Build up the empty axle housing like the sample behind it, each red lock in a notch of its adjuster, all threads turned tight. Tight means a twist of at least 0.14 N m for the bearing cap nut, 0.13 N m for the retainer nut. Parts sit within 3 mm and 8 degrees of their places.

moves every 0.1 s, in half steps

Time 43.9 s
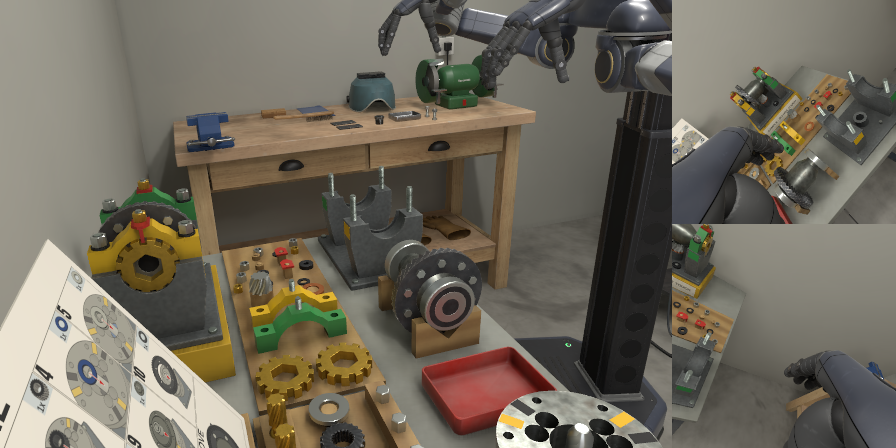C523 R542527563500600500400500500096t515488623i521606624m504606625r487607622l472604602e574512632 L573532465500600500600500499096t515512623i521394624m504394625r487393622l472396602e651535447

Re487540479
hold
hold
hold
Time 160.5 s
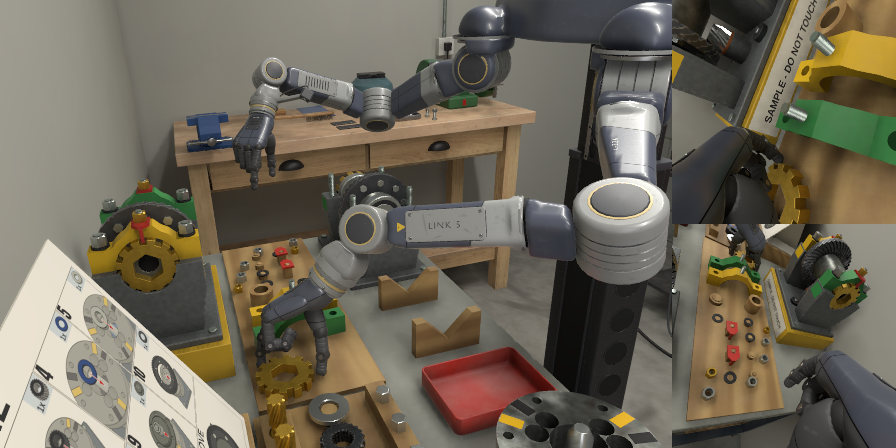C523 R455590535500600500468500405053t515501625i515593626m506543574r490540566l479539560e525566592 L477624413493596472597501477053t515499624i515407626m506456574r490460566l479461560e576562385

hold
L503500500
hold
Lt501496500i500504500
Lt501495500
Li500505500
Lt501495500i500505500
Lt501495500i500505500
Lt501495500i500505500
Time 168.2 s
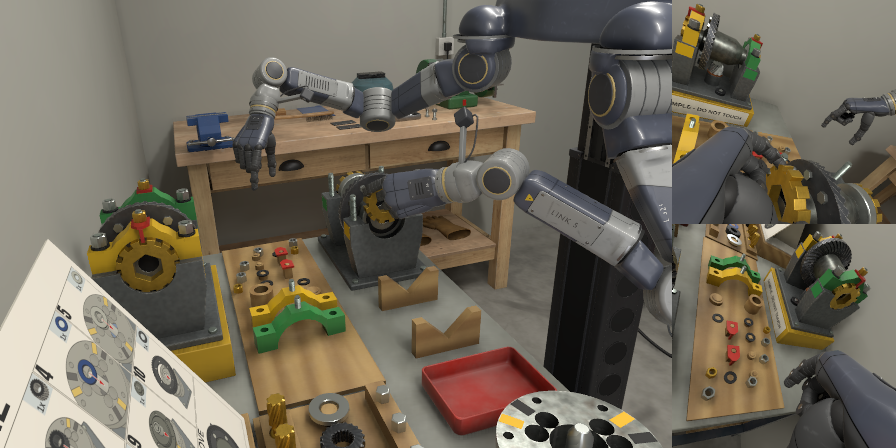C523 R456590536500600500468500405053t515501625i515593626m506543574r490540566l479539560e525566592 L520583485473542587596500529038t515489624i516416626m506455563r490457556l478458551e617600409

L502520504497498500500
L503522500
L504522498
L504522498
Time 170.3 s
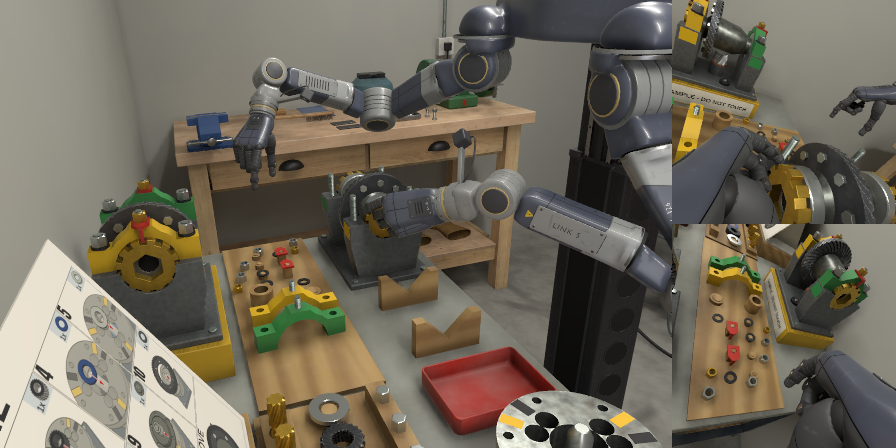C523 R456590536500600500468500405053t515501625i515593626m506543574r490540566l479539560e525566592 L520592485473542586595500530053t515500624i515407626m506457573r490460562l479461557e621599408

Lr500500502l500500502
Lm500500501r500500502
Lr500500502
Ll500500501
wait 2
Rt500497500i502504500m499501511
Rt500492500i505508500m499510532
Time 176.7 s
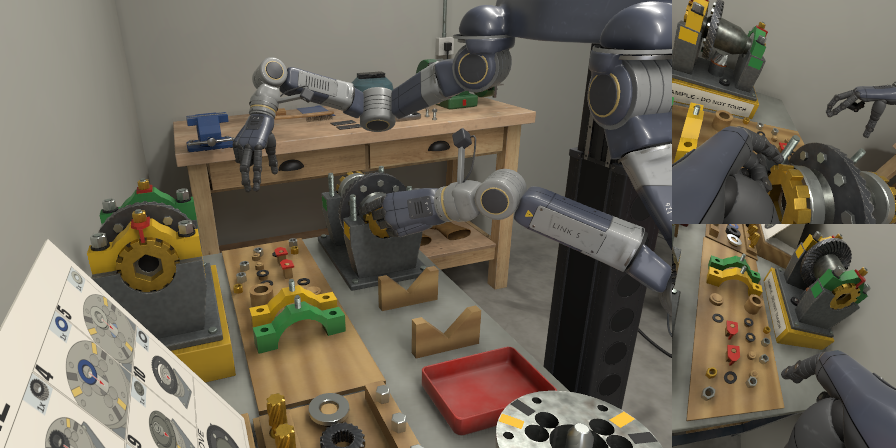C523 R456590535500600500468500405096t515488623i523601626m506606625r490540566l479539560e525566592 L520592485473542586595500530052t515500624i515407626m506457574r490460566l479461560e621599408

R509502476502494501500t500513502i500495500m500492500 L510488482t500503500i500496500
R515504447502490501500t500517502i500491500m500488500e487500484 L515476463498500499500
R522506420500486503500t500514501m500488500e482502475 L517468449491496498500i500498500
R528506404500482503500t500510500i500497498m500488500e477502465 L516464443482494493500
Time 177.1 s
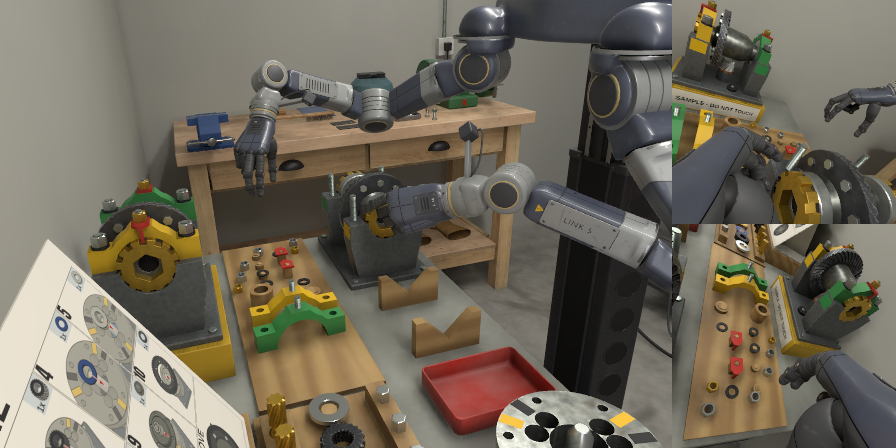C523 R458591525499600501474500403075t515503625i523592627m506595625r490540566l479539560e523566589 L522588478472545585595500531057t515502624i515403626m506457574r490460566l479461560e623595403

R530508395500480503500t500510500i500494499m500488500e473502454 L513462438475492490500
R531508393500480503500t500511500i500490500m500488500e471500450 L508462434469490487500
R531506393499480502500t500510500i500489500m500488500e471498445 L503464430466488488500
R528504394499480502500t500508500i500489500m500494500e470496439 L502468429467488486500
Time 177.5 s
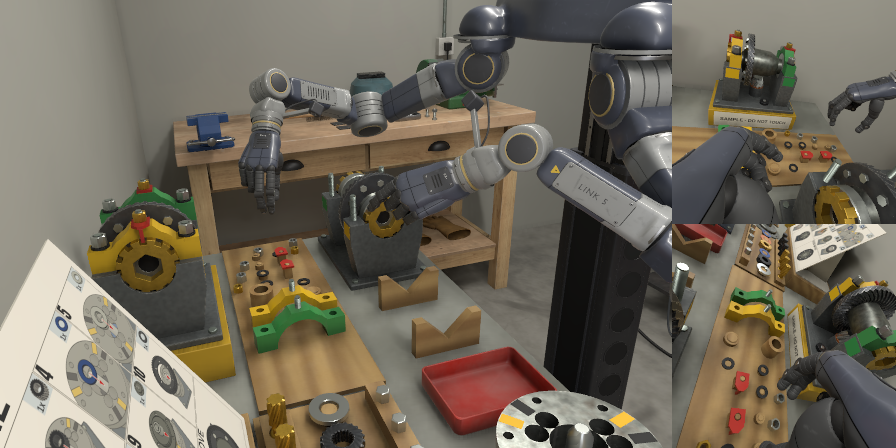C523 R464593502498600501489500401050t515515625i523582626m506579625r490540566l479539560e517566578 L524581463471565570592500538057t515503624i515404626m506457574r490460566l479461560e616587393

R530506395500480503500t500502500i500496500m500495500e471494435 L499470429467488486500
R531506393500480503500t500502500i500495500m500497500e474492431 L496470429466488485500
R530504395499480502500t500503499r500500499l500500499e476488428 L496470429467488483500
R530504395497480503500t500511498i500493499m500495499r500500497l500500498e480488424 L493472430467488483500
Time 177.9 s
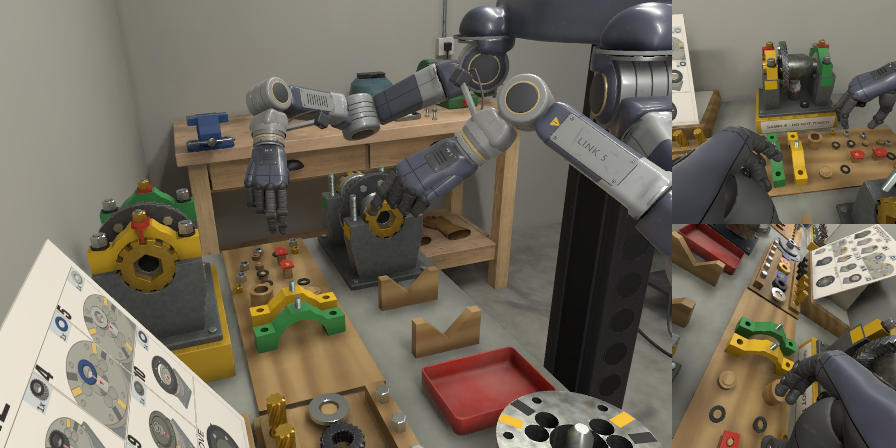C523 R470594478496600501505501400040t515520625i523575626m506574625r490540566l478539560e511564563 L523575446474583549589500546057t515503624i515404626m506457574r490460566l479461560e605570381

R532506396497480503500t500501500i500499500m500499500r500499500l501500500e484488419 L493474430468488482500
R530508398500480503500t500497500r500500501e489484413 L493474430468490482500
R529510396500480503500e496484408 L493474430468490482500
R529514396497480503500e503484406 L491476430470488480500
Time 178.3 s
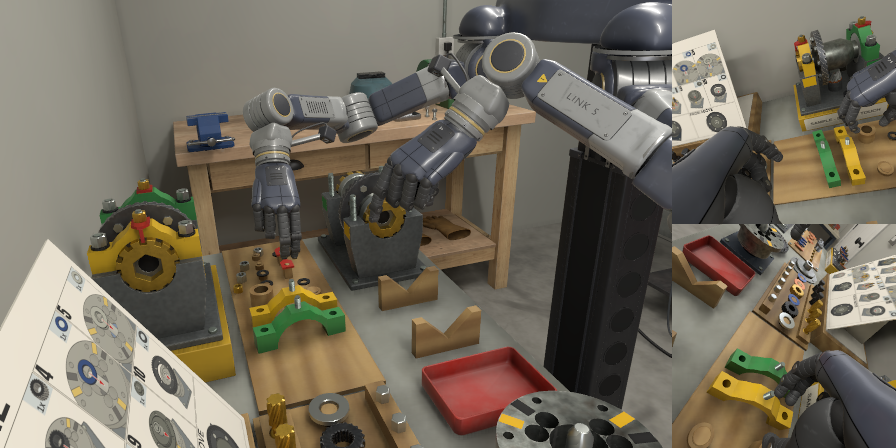C523 R476596455495600500521501402037t515521624i523573626m506573625r490540566l479539560e508561544 L521570429484595525584500554057t515503624i515404626m506457574r490460566l479461560e598553375

R529518402497482503500 L491478430471488479500
R526522412497482503500 L491478433471488479500
R519526440499486502500 L493482445476490482500
R511524468499492502500 L495486462483494489500
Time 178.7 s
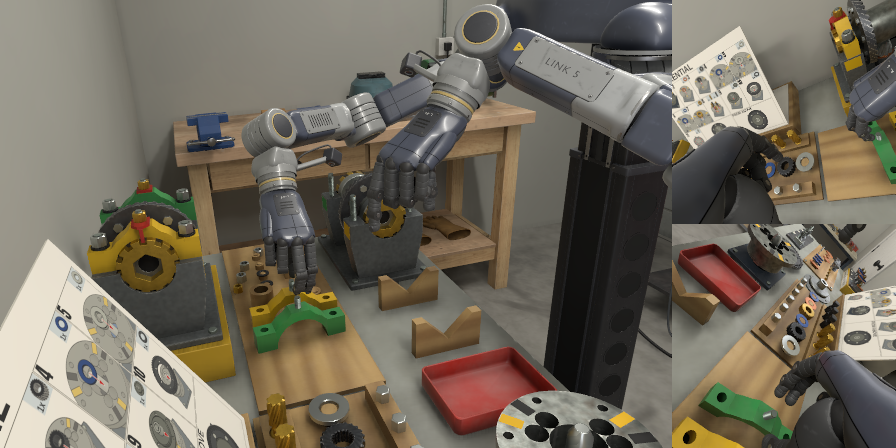C523 R481602435494600499533501406038t515520624i523574626m506573625r490540566l479539560e511558526 L519566413497600504579499561057t515503624i515404626m506457574r490460566l479461560e594540374

R505514488499496502500 L497492482489498494500
L500496497
hold
hold
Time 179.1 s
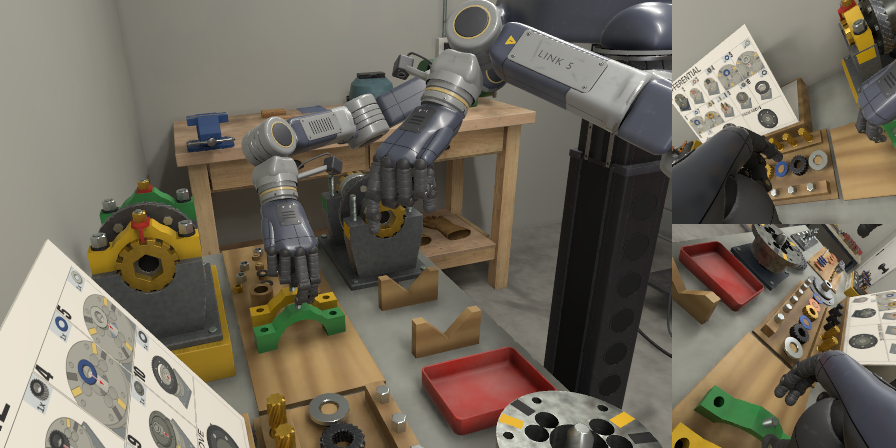C523 R481604433493600498535501406038t515520624i523574626m506573625r490540566l479539560e512558523 L519565410500600500579500562057t515503624i515404626m506457574r490460566l479461560e593538374

hold
hold
R502498504
L501500506
R501498506
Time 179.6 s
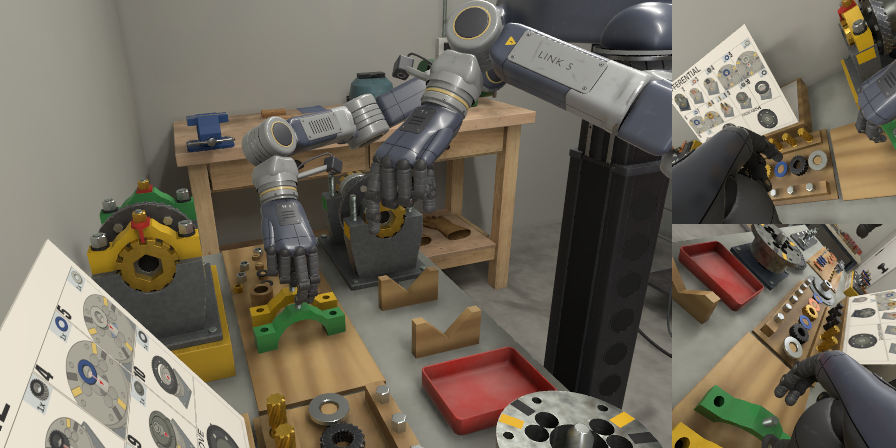C523 R481604434493600498535501406038t515520624i523574626m506573625r490540566l479539560e512558524 L518565411500600500579500562057t515503624i515404626m506457574r490460566l479461560e593538374

hold
L500498503
hold
R503506503
R503518503
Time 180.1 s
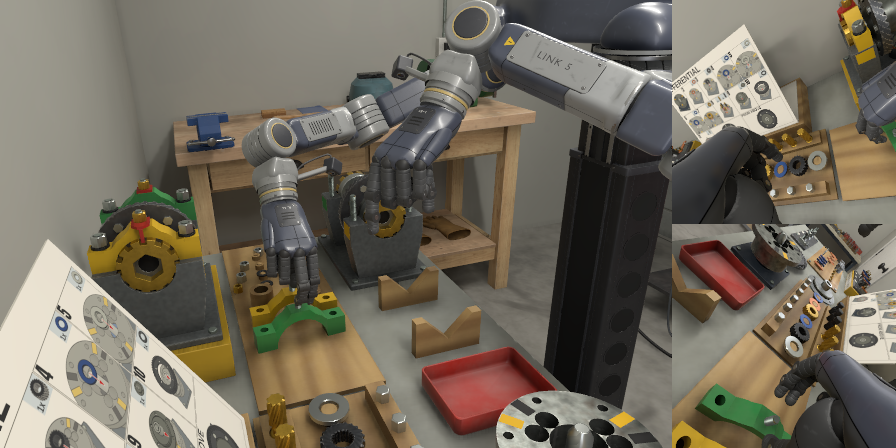C523 R481605434493600498535501406038t515520624i523574626m506573625r490540566l479539560e512559524 L518565411500600500579500562057t515503624i515404626m506457574r490460566l479461560e593538374

R502528501
R502530501
R502528504
R502524504
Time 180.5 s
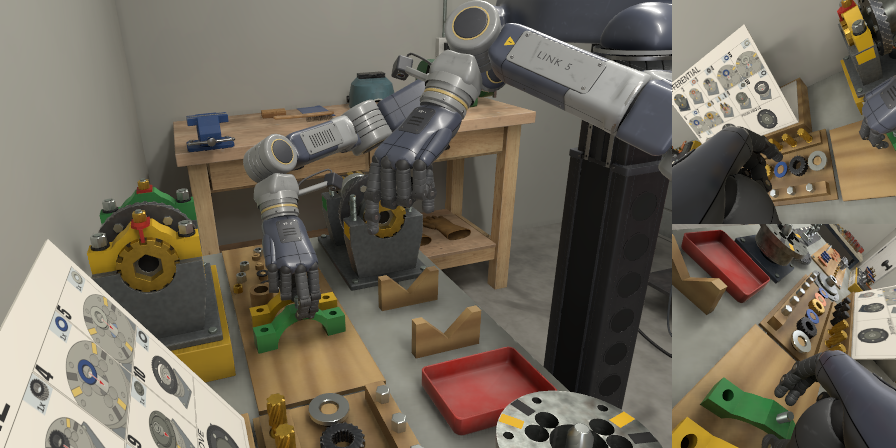C523 R481611434493600498535501406038t515520624i523574626m506573625r490540566l479539560e513561523 L518565411500600500579500562057t515503624i515404626m506457574r490460566l479461560e593538374

R502516504
R503508503
hold
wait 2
Rt500504500i500494500m500495500
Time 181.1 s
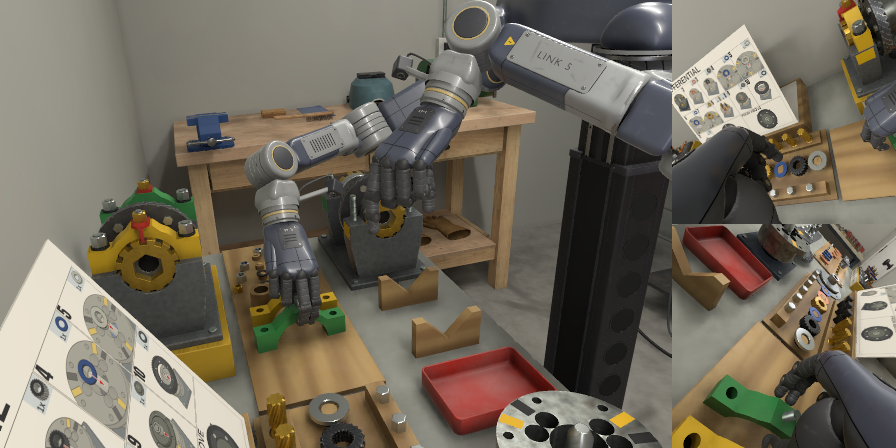C523 R481613434493600498535501406038t515520624i523574626m506573625r490540566l479539560e514563523 L518565411500600500579500562057t515503624i515404626m506457574r490460566l479461560e593538374

hold
Rt500504501i500494500m500495500
Rt500503501i500494500m500495500
Rt500504500i500494500m500495500
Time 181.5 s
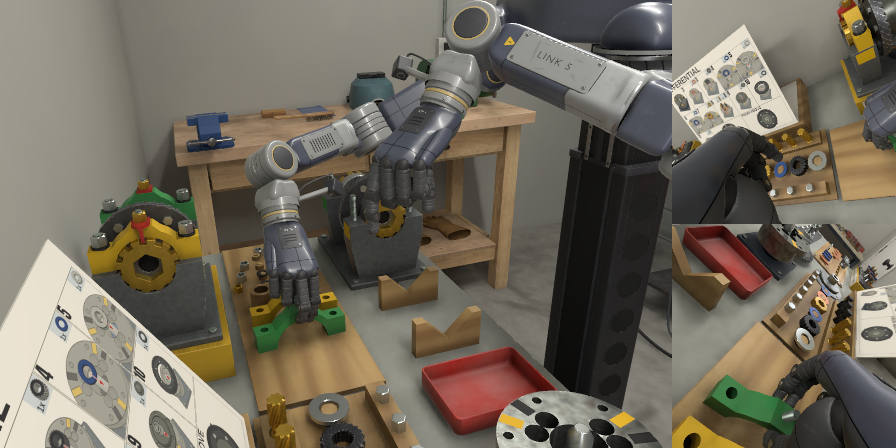C523 R481613434493600498535501406028t515524625i523567626m506567625r490540566l479539560e514563523 L518565411500600500579500562057t515503624i515404626m506457574r490460566l479461560e593538374

Rt500506500i500499500m500499500
Rt500507498i500495498m500497498
Rt501519494i499489496m500491496r500500498l500500498
Rt503529489i498483494m499485494r500500497l500500497
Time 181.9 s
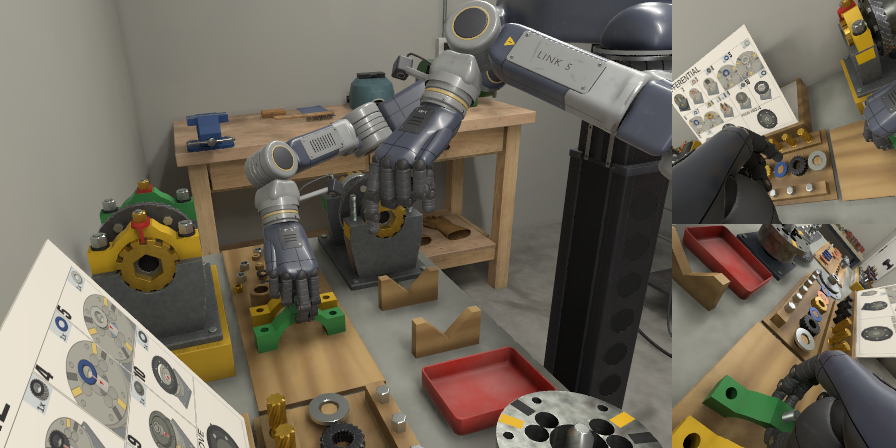C523 R481613434493600498535501406023t515527624i524565626m507565625r490540565l479539559e514563523 L518565411500600500579500562057t515503624i515404626m506457574r490460566l479461560e593538374

Rt503532487i497481493m499484493r500500497
Ri497482494r500500497l501500497
Rr500500497
Rr500500497l501501498
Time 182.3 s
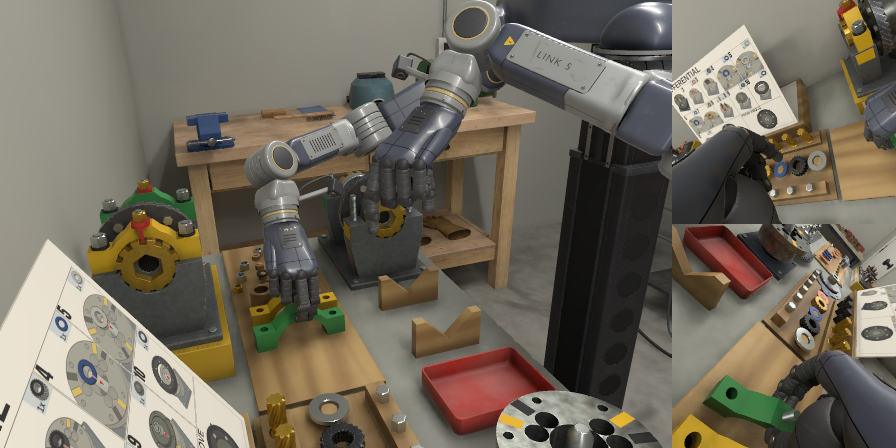C523 R481613434493600498535501406022t515528624i523564625m506565625r490540561l479539555e514563523 L518565411500600500579500562057t515503624i515404626m506457574r490460566l479461560e593538374

Rr500500497l500500498
hold
R502496501r500501497l500500498
R502494501
R503490503
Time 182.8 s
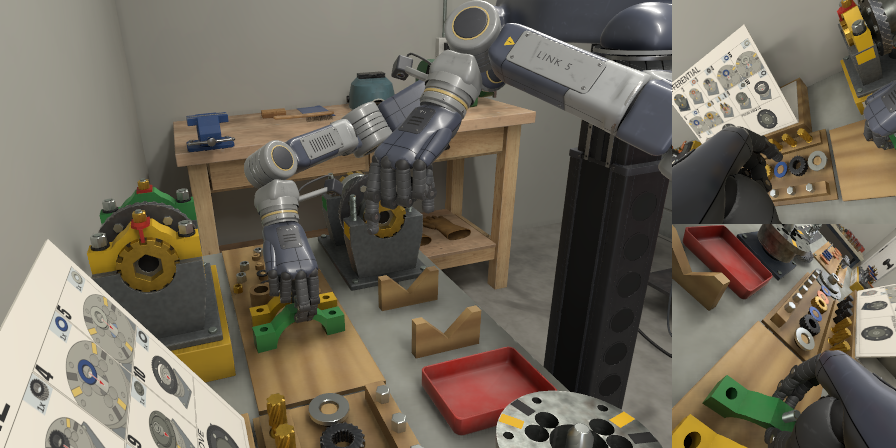C523 R481613434493600498535501406022t515528624i523565626m506565625r490541557l479539552e514562523 L518565411500600500579500562057t515503624i515404626m506457574r490460566l479461560e593538374

R503488503497500500500r499501499l500501499
R503484503
R502480504
R502478504r500502499l500501499
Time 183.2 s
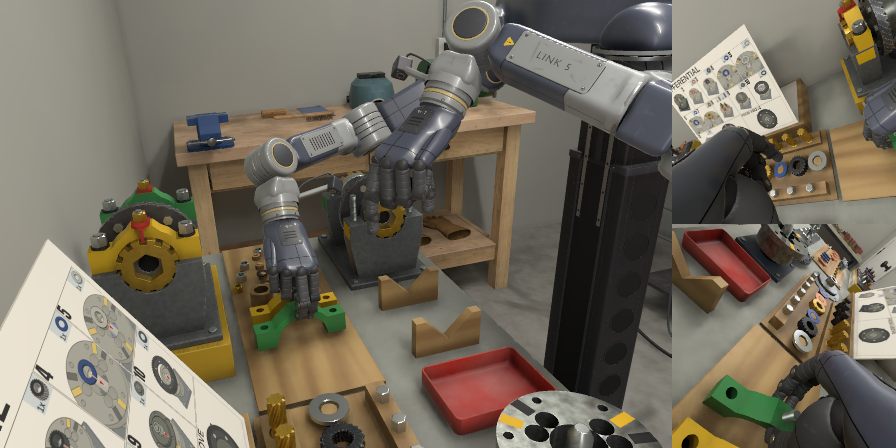C523 R481612434493600497535500406022t515528624i523565626m506565625r490541557l478540552e513562523 L518565411500600500579500562057t515503624i515404626m506457574r490460566l479461560e593538374

R502474504
R503476503
R502480501
hold
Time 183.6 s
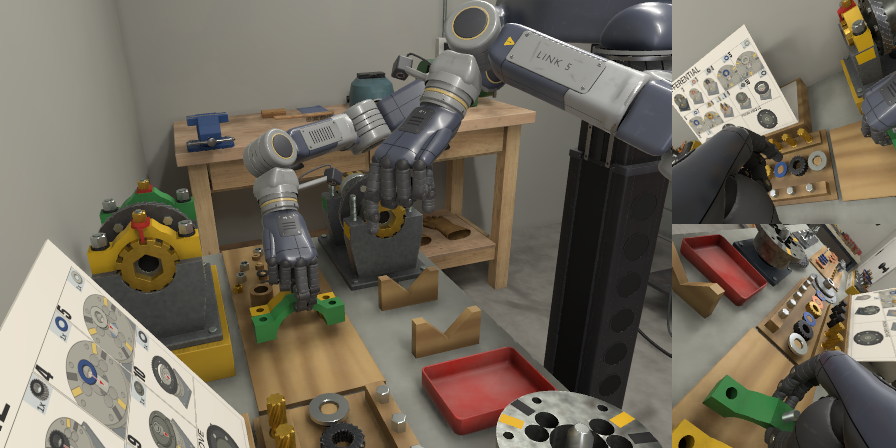C523 R481608434493600497535500406022t515528624i523565626m506565625r490543556l478541551e513561524 L518565411500600500579500562057t515503624i515404626m506457574r490460566l479461560e593538374

R503490503
Re497492497
hold
R502494504
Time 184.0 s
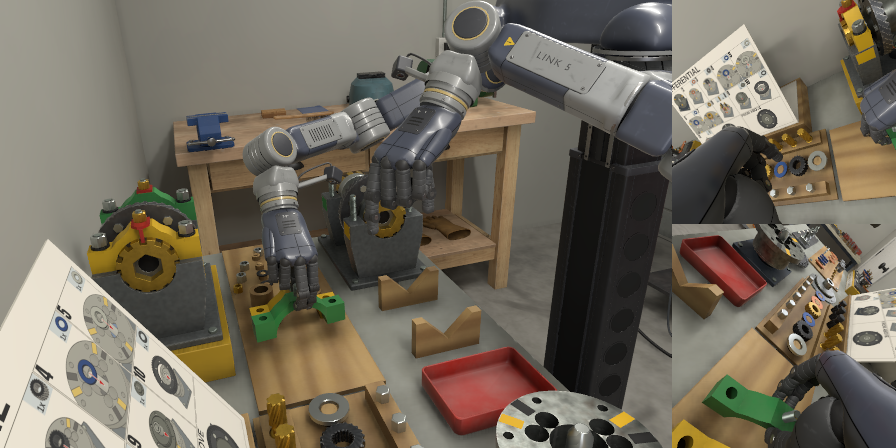C523 R481608434493600497535500406022t515528624i523565626m506565625r490543556l478541551e512560524 L518565411500600500579500562057t515503624i515404626m506457574r490460566l479461560e593538374

hold
R503486503 L500500500500506500500t500492500i500508500
R503470503 L498504496500518500500t500488500i500511500e524512494
R503450505 L496508492500530500500t500489500i500510500
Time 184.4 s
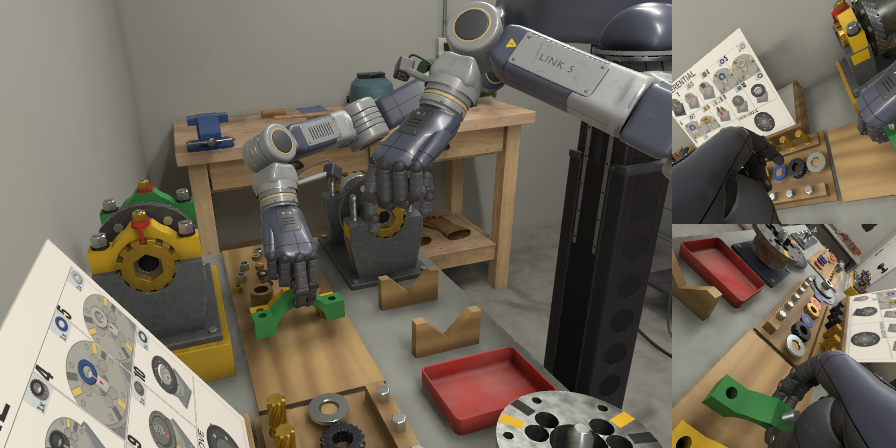C523 R481605434493600497535500406022t515528624i523565626m506565625r490543556l478541551e512559524 L518566410500600500583500556046t515496625i515411626m506457574r490460566l479461560e595539374

R505436512 L496510489499534502500t500497500i500503500
R509424523 L495508491500536503500t500486499i501513499m500500498r500500498l500499498
R512420539500502500500e482474537 L494508492500536500500t500499500i500501500m500499500r500500501l500499500
R516422550e482476547 L494510492500536500500t501486499i501514499m500500499r500500499l501500499
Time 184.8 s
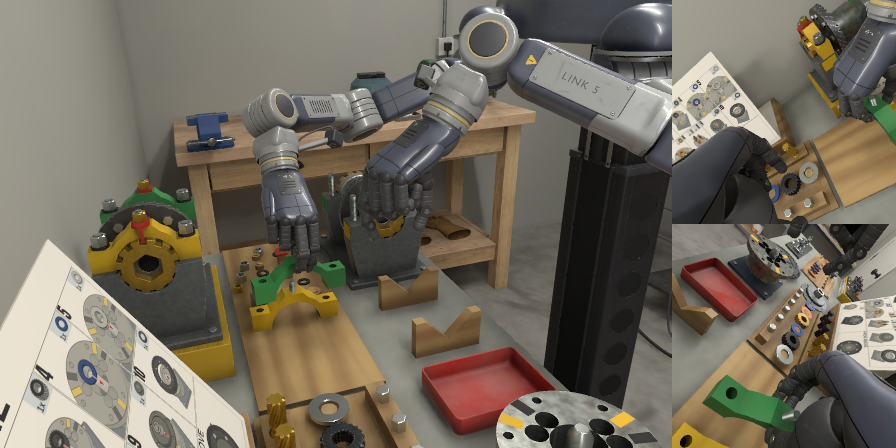C523 R482591438493600497534500406022t515528624i523565626m506565625r490543556l478541551e509555530 L516568407500600500595500532030t515485624i516422625m506456573r490460565l478461559e602545373

R518428559e483482551 L495510491500536500500t500504500i500496500m500500501r500500501l501500501
R520436566500502500500 L495510491499536502500
R522440570 L493510489499536502500l500500501e514516502
R524446572 L493510489500536500500i499498500e509518502
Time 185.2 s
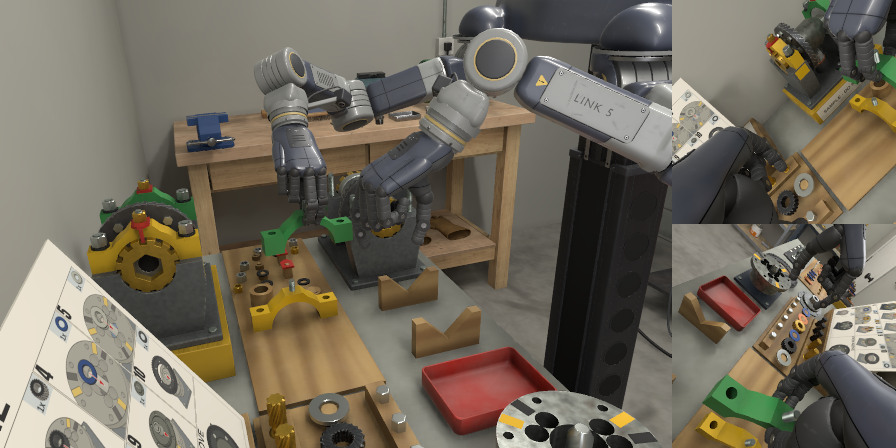C523 R486577451492600497533500406022t515528624i523565626m506565625r490543556l478541551e506553543 L514571404500600500600500505035t515488624i516418625m506456574r490460566l479461559e606549374

R524450574 L493510489500536500500e499522504
R524456577500502500500 L495510491500536500500e497516503
R525460580 L495510491500536500500
R525462583 L495510491499536502500
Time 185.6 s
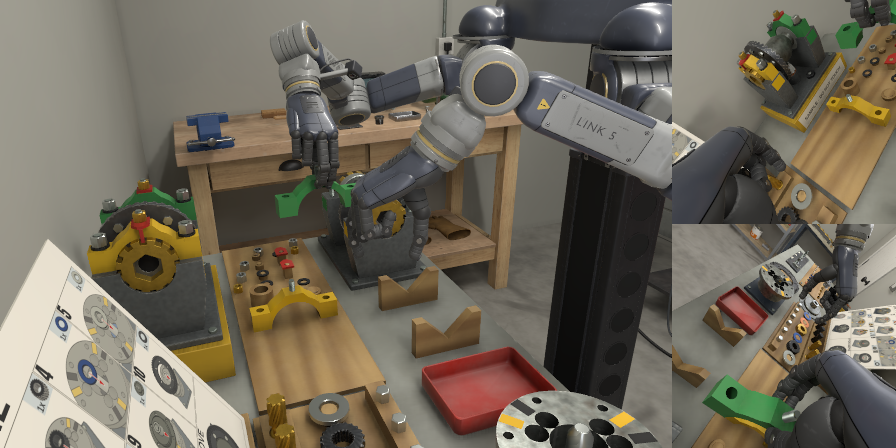C523 R491568468492600497532500405022t515528624i523565626m506565625r490543556l478541551e506553557 L512573402500600501598500478036t515488624i515418625m506456574r490460566l479461560e606553375

R525466583501502498500 L493510489499536502500
R528470583e513502563 L493510489500536500500
R526472584e516500562 L495510491500538500500
R525474586502500501500e520506561 L495510491500538500500
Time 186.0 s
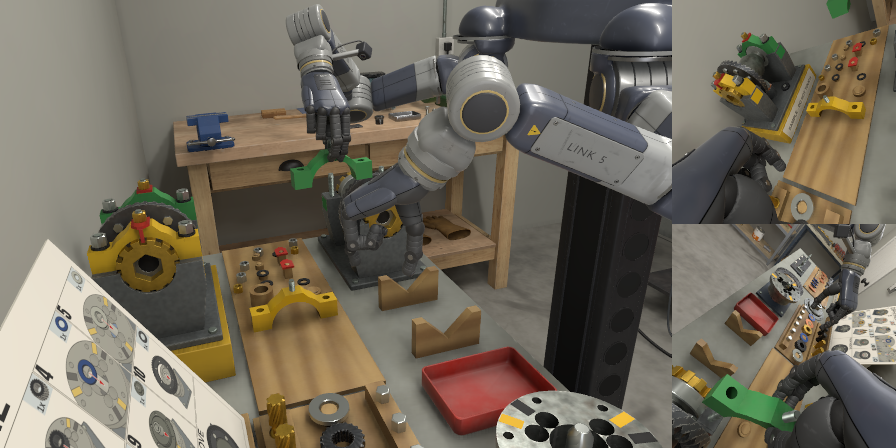C523 R497562486492600497531500405022t515528624i523565626m506565625r490543556l478541551e510554571 L510576399500600501588501452036t515488624i515418625m506456574r490460566l479461560e602556375

R526478584500502500500e524510559 L493510489500536500500
R528484585e528512557 L493510489499536502500
R527488587e532516555 L493510489497536500500
R525492586e539506566 L495508491498532499500
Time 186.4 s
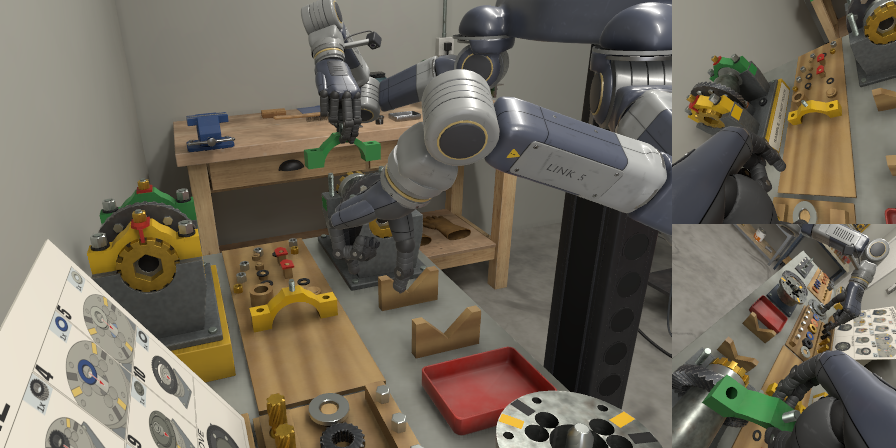C523 R502560505492600497530500405022t515528624i523565626m506565625r490543556l478541551e516558584 L508579396500600500571500429036t515488624i515418625m506456574r490460566l479461560e596555376

R526498584500502500500e548496576 L495506491500528500500
R526512581e559492580 L498504493500520500500
R526524576e563508568 L501502498499510502500
R520532558e552526541
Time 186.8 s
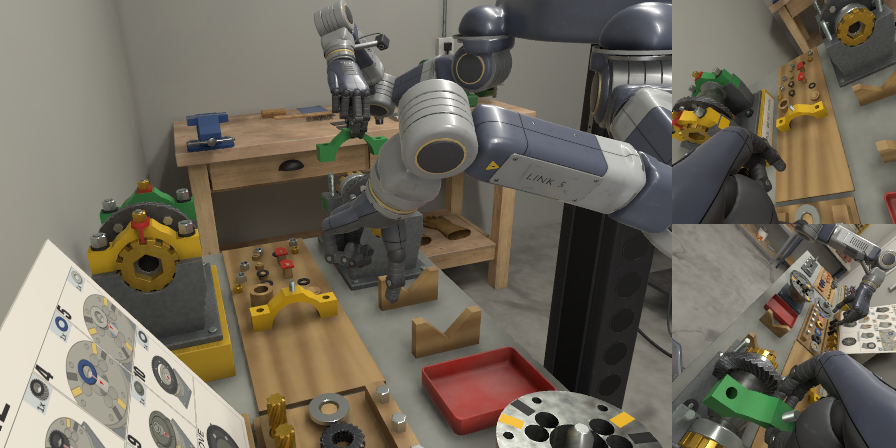C523 R507562520492600497529500404022t515528624i523565626m506565625r490543556l478541551e530559600 L507580395500600500560500420036t515488624i515418625m506456574r490460566l479461560e592554377

R511532530e535530521
R504524511503502500500
hold
R503496500500500500500
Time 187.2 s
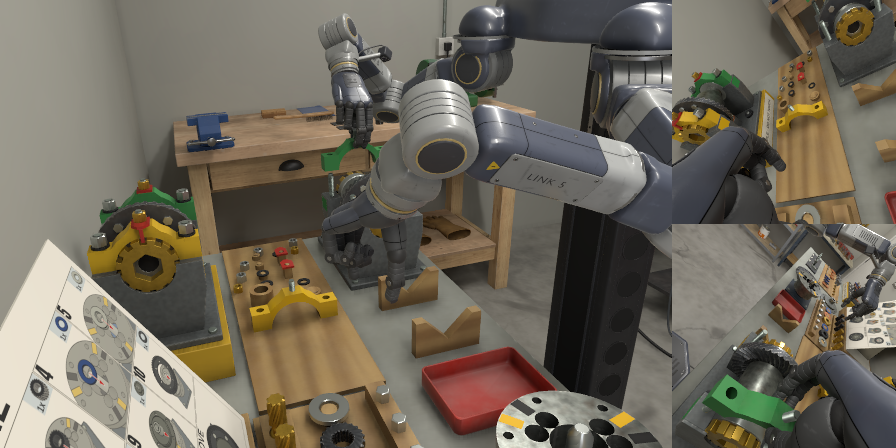C523 R509569527492600498529501404022t515528624i523565626m506565625r490543556l478541551e535563603 L507580395500600500559500419036t515488624i515418625m506456574r490460566l479461560e592555377

R504494501
hold
hold
hold
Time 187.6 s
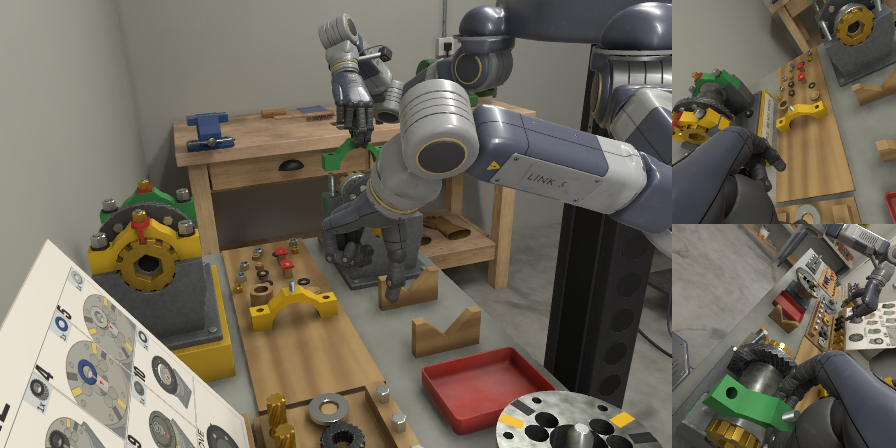C523 R509569527492600498529500404022t515528624i523565626m506565625r490543556l478541551e535563603 L507580395500600500559500419036t515488624i515418625m506456574r490460566l479461560e592555377

L504498498
hold
hold
R503494500
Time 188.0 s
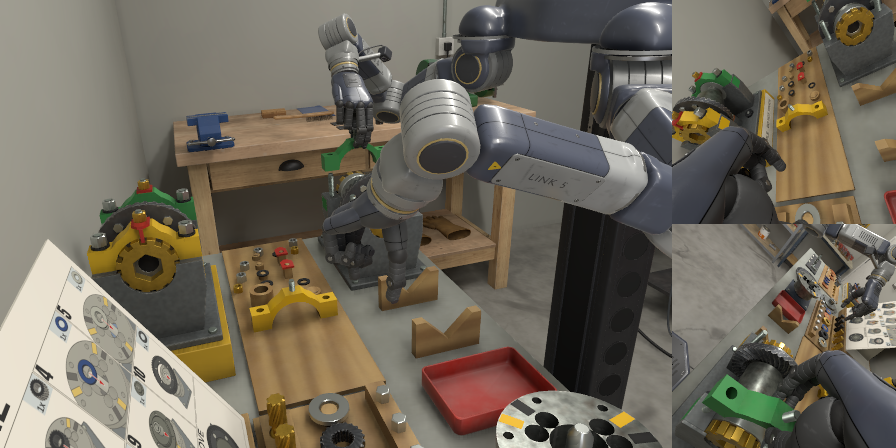C523 R509569527492600498529500404022t515528624i523565626m506565625r490543556l478541551e535563603 L507580394500600500559500419036t515488624i515418625m506456574r490460566l479461560e592555377

hold
R503496500
R503500500
R503504500500500503500
R503506500
